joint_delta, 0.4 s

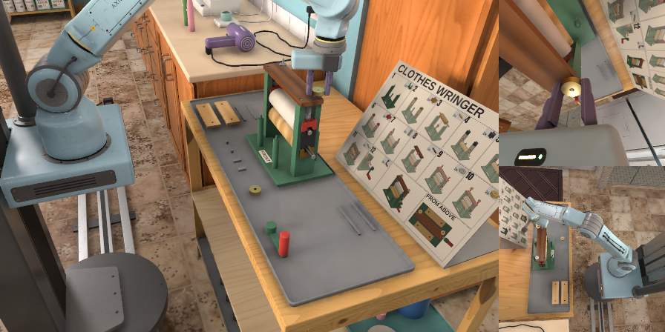R joints 13 41 -16 73 -11 79 59, 622 -228 250, 0 0 -100, 93 -36 0, 27. Torso joints 521. Base. Camera 176 -967 644, 28 76 -58, 94 -34 1

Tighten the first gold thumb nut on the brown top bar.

R440512370514586515954490 B500500500
